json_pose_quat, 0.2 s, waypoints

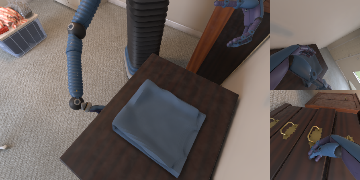R 912 -444 91, 72 33 -61, -42 91 0, 0, tips 15 39 143, 24 47 143, 5 47 143, -10 42 135. L 876 46 736, 16 -98 -13, -89 -20 41, 116, tips 15 27 139, 23 -111 142, 6 -111 142, -11 -112 137. Camera 1244 -323 1007, -51 10 -85, 18 98 1
{"right": {"position": [0.912, -0.444, 0.091], "rotation": [0.429, -0.194, 0.877, 0.096], "gripper": 0.000, "thumb": [0.015, 0.039, 0.143], "index": [0.024, 0.047, 0.143], "middle": [0.005, 0.047, 0.143], "ring": [-0.010, 0.042, 0.135]}, "left": {"position": [0.876, 0.046, 0.736], "rotation": [0.523, 0.661, -0.354, 0.404], "gripper": 0.116, "thumb": [0.015, 0.027, 0.139], "index": [0.023, -0.111, 0.142], "middle": [0.006, -0.111, 0.142], "ring": [-0.011, -0.112, 0.137]}}

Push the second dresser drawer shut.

{"right": {"position": [0.920, -0.437, 0.091], "rotation": [0.428, -0.192, 0.878, 0.093], "thumb": [0.014, 0.039, 0.142], "index": [0.024, 0.045, 0.142], "middle": [0.005, 0.044, 0.142], "ring": [-0.011, 0.046, 0.138]}, "left": {"rotation": [0.524, 0.657, -0.358, 0.407]}}
